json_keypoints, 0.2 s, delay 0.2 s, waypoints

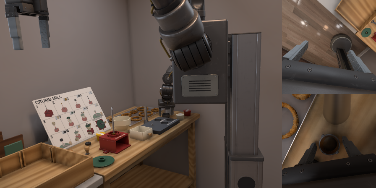R 266 -732 27, 13 -42 -90, -96 -29 0, 71. L 462 429 546, 0 0 -100, 0 -100 0, 110. Base. Camera 57 1052 539, 20 -96 -20, -98 -19 -6
{"right": {"points": [250.8, -681.6, 134.6, 310.1, -718.7, 27.0, 222.8, -745.5, 26.8]}, "left": {"points": [462.3, 428.9, 665.9, 462.4, 363.8, 545.9, 462.1, 493.8, 545.8]}, "base": [0.0, 0.0, 0.000]}

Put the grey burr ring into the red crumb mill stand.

{"right": {"points": [252.0, -681.4, 134.6, 290.9, -724.9, 26.7, 241.9, -739.9, 27.3]}, "left": {"points": [462.7, 428.8, 665.9, 462.9, 363.7, 546.0, 462.6, 493.7, 545.9]}, "base": [0.2, 0.0, -0.001]}
